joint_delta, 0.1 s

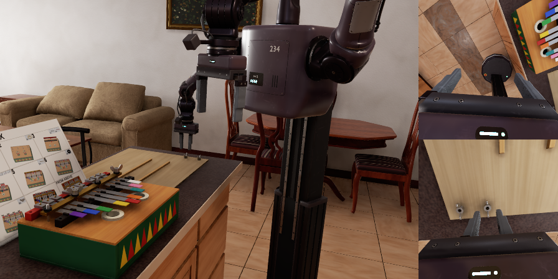R joints 77 131 -132 83 -39 14 12, -50 -652 64, 0 0 -100, 54 -84 0, 32. L joints 144 31 -133 103 -71 41 152, 477 185 410, 0 0 -100, 0 -100 0, 110. Torso joints 918. Base. Camera 1019 810 548, -62 -75 -24, -78 63 5

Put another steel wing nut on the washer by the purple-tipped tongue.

R504498495496502500500500 L500500501501500500501500 B500500500
